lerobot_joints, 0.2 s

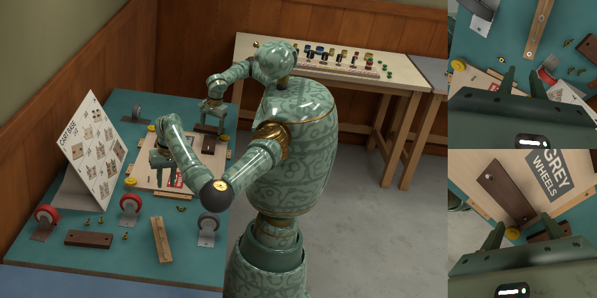R joints 89 61 -86 136 -132 109 -34, 360 -231 84, 1 1 -100, 96 -28 0, 76. L joints 75 73 -53 125 140 -132 38, 390 337 159, 0 0 -100, 87 49 -1, 31. Torso joints 287. Base. Camera 40 1597 1073, 12 -86 -50, -97 -20 12
{"right_j1.pos": 89.1, "right_j2.pos": 61.4, "right_j3.pos": -85.9, "right_j4.pos": 135.6, "right_j5.pos": -132.2, "right_j6.pos": 108.7, "right_j7.pos": -34.4, "right_grip.pos": 69, "left_j1.pos": 74.5, "left_j2.pos": 72.8, "left_j3.pos": -53.1, "left_j4.pos": 125.2, "left_j5.pos": 140.3, "left_j6.pos": -132.1, "left_j7.pos": 38.0, "left_grip.pos": 28, "t1.pos": 286.7, "forward.pos": 0.0, "left.pos": 0.0, "turn_left.pos": 0.0}

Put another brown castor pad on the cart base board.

{"right_j1.pos": 86.9, "right_j2.pos": 67.2, "right_j3.pos": -83.4, "right_j4.pos": 134.5, "right_j5.pos": -132.3, "right_j6.pos": 108.9, "right_j7.pos": -22.9, "right_grip.pos": 73, "left_j1.pos": 74.5, "left_j2.pos": 72.8, "left_j3.pos": -53.1, "left_j4.pos": 125.2, "left_j5.pos": 140.3, "left_j6.pos": -132.1, "left_j7.pos": 38.1, "left_grip.pos": 28, "t1.pos": 286.7, "forward.pos": 0.0, "left.pos": 0.2, "turn_left.pos": 0.0}
